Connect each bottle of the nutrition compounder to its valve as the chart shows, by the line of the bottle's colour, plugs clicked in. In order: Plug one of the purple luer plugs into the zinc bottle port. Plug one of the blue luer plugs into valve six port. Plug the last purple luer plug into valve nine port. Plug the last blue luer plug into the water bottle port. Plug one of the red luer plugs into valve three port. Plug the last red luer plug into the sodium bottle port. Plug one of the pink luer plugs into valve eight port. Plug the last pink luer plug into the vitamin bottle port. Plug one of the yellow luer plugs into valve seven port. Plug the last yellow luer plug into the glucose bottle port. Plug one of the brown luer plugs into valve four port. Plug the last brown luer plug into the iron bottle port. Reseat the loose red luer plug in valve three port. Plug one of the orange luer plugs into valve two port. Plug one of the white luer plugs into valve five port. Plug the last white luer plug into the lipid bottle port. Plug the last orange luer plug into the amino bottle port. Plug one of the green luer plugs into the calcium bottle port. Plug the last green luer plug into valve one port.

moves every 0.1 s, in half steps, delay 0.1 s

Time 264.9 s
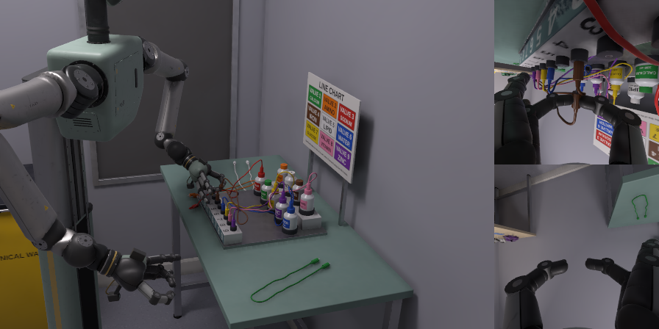C522 R463689520588546506493500600024t500478629i523599632m500520631r477602629e363589517 L483717718576544452554500584006t500513629i523422645m500489631r477416643e433625794

L502460498t500486490i500501501m500524483r500496497
L502462500t500489493i500503501m500519488r500497498
L500470500t500492495m500515491
L500484500i500501500r500496497
Lr500495497
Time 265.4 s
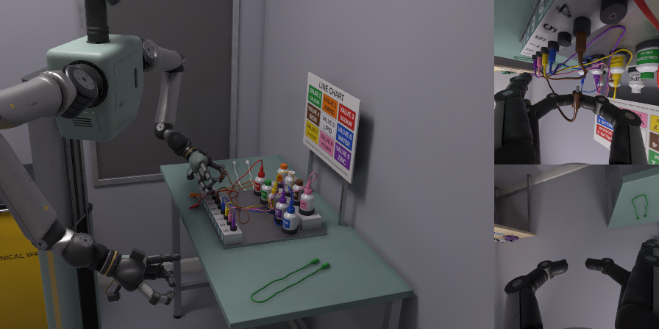C522 R463689520588546506493500600024t500478629i523599632m500520631r477602629e363589517 L483708717576544452554499584006t500513629i523425646m500489631r477417644e430618798

hold
hold
Li500498499
L515490505498498498500
L546472510497494496500
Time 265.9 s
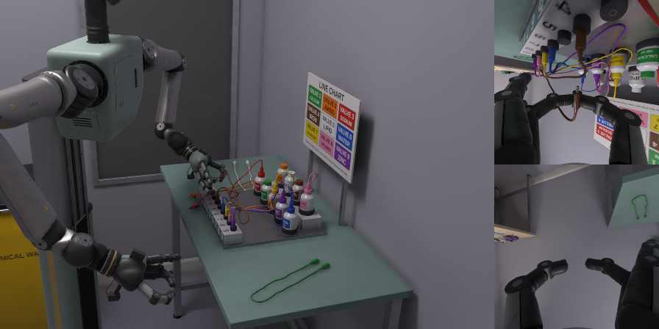C522 R463689520588546506493500600024t500478629i523599632m500520631r477602629e363589517 L484707718576543452554500584006t500513629i523423645m500489631r477412641e430617798

L575456513497492494500
L592446516495488495500
L596442514497488496500
L599436511500488500500
L596436505501490504500t500491494m500516490
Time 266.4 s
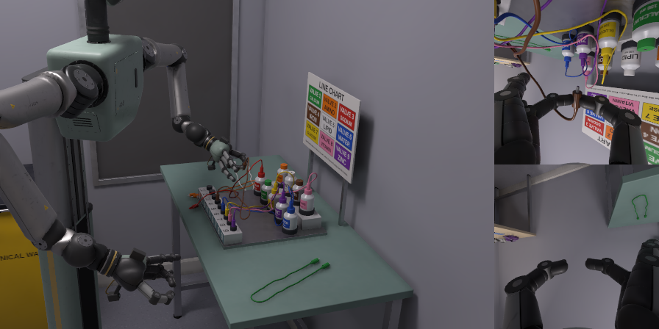C522 R463689520588546506493500600024t500478629i523599632m500520631r477602629e363589517 L510692721582540459545500589006t500513629i523423645m500489631r477412641e431610799

L594438504503490504500t500489493m500518488r500499499
L600442501503490506500t500491494m500516490
L606450500503492508500t500489493m500518488
L606480500503492508500t500487492m500520486
L604520500503492508500t500486491m500523484e566528470
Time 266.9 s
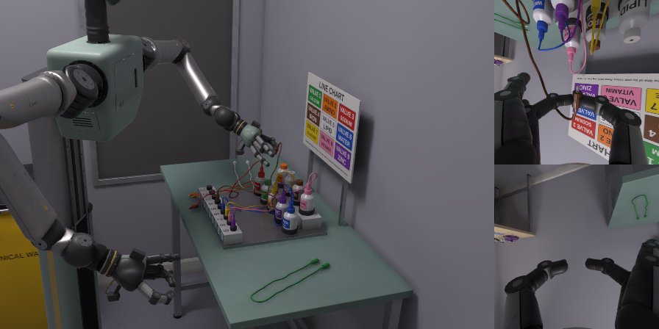C522 R463689520588546506493500600024t500478629i523599632m500520631r477602629e363589517 L538680722583545467537500593006t500513629i523423645m500489631r477415643e437608797

L595552498504494510500t500487492m500520486e574536461
L582572496504494510500t500486490m500523484e571542455
L559578498501494508500t500484489m500525481
L538572497501496504500t500483488m500527479
L518550499
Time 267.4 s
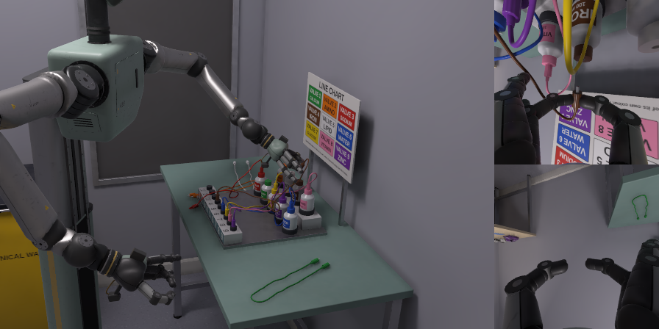C522 R463689520588547506493500600024t500478629i523599632m500520631r477602629e363589517 L559698721581551472532501595006t500513629i523423645m500489631r477416643e454619786

L502522500
Lt500484489m500525481
Lt500487492i500502501m500521486r500497498
Lt500491495i500503502m500516491r500498499
L496502503501500496500i500502501m500515491r500497498
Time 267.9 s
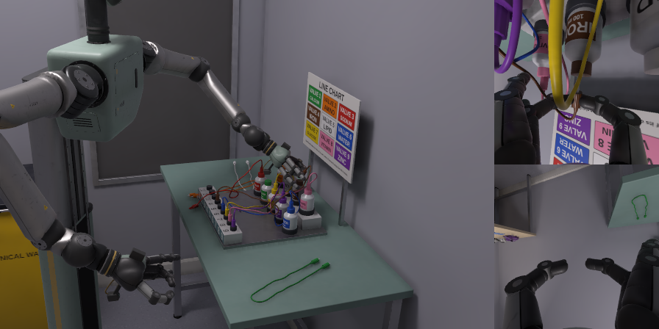C522 R463689520588546506493500600024t500478629i523599632m500520631r477602629e363589517 L560701721581551473532501595006t500513629i523424646m500489631r477416643e455621785

L493508505500500486500i500500501
L491512508499500482500t500491495i500499499r500497498
L493512505500502486500t500490494i500498499m500516490r500496498
L494512503t500491495m500515492
L496512503
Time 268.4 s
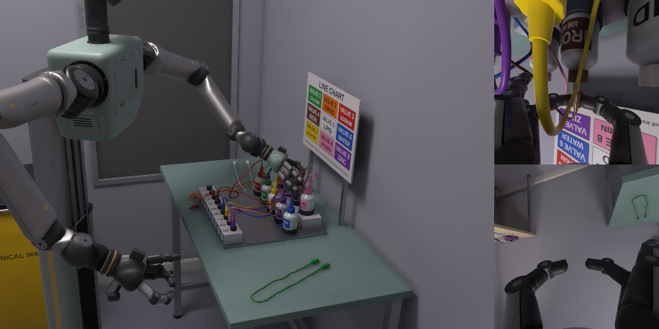C522 R463689520588546506493500600024t500478629i523599632m500520631r477602629e363589517 L558704722586542472532497595006t500513629i523423645m500489631r477413641e454625784

L496508503m500515491
L494504503t500491494m500516490r500501500
L492504503t500489493m500519488
L490504504t500487492m500521486r500502501
L489504504503500504500t500486490m500523483r500504502
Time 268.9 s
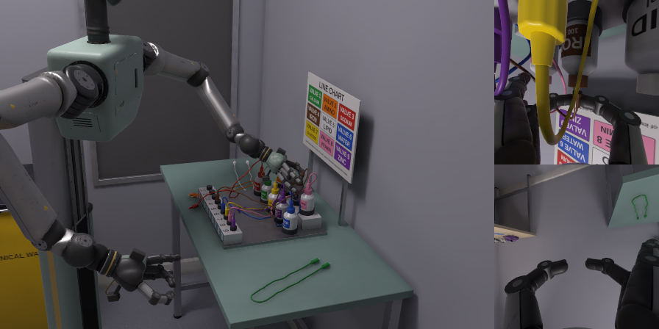C522 R463689520588546506493500600024t500478629i523599632m500520631r477602629e363589517 L558705722586542472532497595006t500513629i523423645m500489631r477414641e454626784

L489506506504500510500t500484489m500525481r500505502
L489506506504500511500t500482487m500527478r500504502
L487506506506500513500r500504502
L485506507506500511500m500528478r500504502
hold
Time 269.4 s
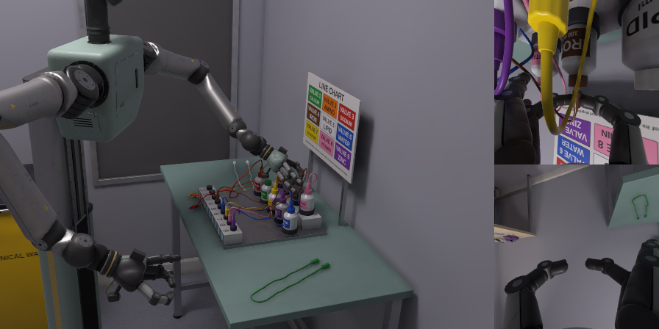C522 R463689519588546506493500600024t500478629i523599632m500520631r477602629e363589517 L558705722582550473533497595006t500513630i523423645m500489632r477420644e454623785

hold
hold
L485506507
L483508507
L483510507
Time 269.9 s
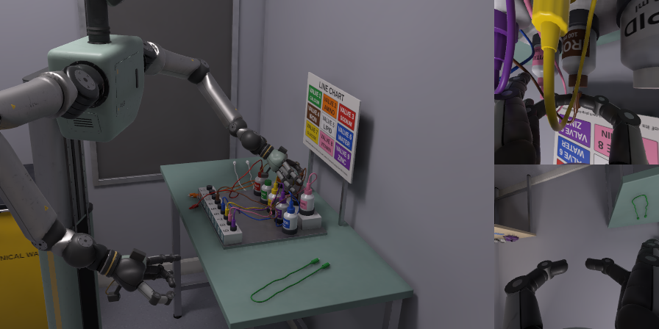C522 R463689519588546506493500600024t500478629i523599632m500520631r477602629e363589517 L557705722582550473532497595006t500513630i523423645m500489632r477422645e454623785

L485512507
L487514506501500504500
L487518506
L487520506
L487522506
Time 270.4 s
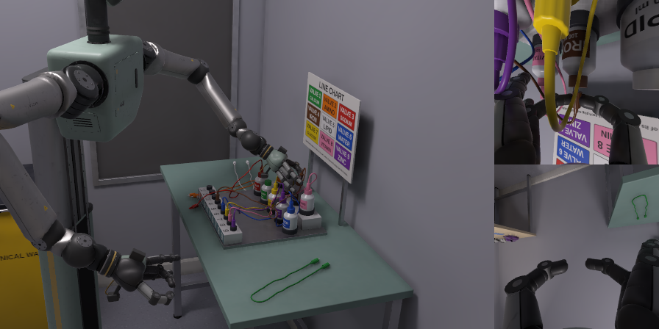C522 R463689519588546506493500600024t500478629i523599632m500520631r477602629e363589517 L557705722583550473532497595006t500513630i523423645m500489632r477422645e454623785

L487524506
L487524506
L487526506
hold
L487520506
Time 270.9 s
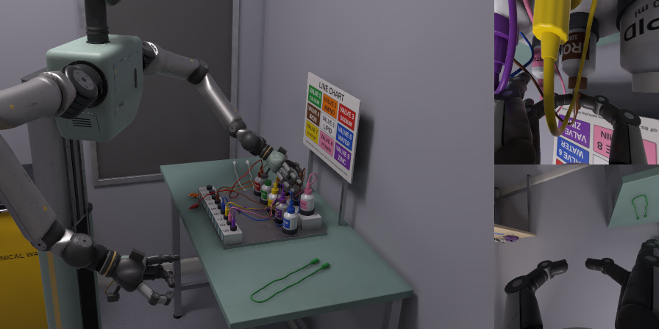C522 R463689519588546506493500600024t500478629i523599632m500520631r477602629e363589517 L557706722583550473532497595006t500513630i523423645m500489632r477422645e454624785

L489512504
hold
hold
hold
hold
L489512506
